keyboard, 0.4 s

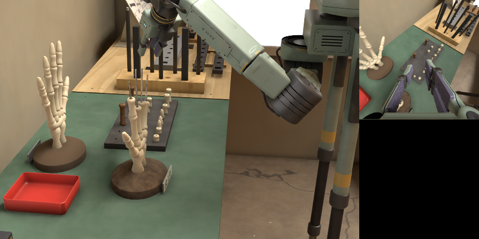R -77 381 1339, -27 74 62, 87 -9 49, 29. Base. Camera 1491, 0 40 92, 100 -1 0

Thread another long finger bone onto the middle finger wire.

> d11 f40 w86 k5 e2
